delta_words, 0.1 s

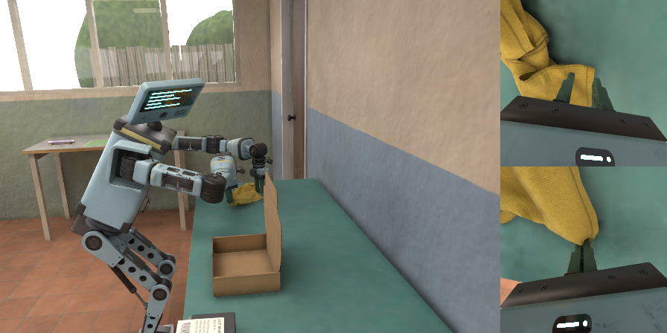R -122 653 1727, 7 100 5, 58 0 -81, 3. L 26 645 1855, 0 100 0, 53 0 -85, 34. Base. Camera 693, -1 27 96, 100 3 0

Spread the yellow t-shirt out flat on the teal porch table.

R right 0 tipaway 0 close 2 L down 2 away 1 B500500500
